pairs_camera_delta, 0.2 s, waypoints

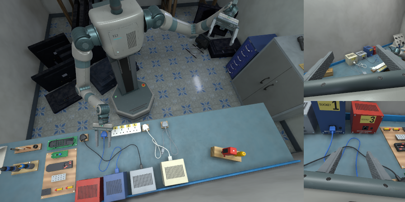R -339 309 1002, -6 98 18, -100 -6 -1, 72. L 404 -370 843, -40 85 -33, -91 -41 4, 128. Base. Camera 1150, 3 -42 -91

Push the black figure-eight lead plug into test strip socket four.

R: position x=-64 y=-21 z=+11 rotation rx=+1.3 ry=-2.4 rz=-4.9 | L: position x=+0 y=+0 z=+0 rotation rx=+0.0 ry=+0.1 rz=+0.0 | base forward=+0 left=+0 turn_left=+0.0
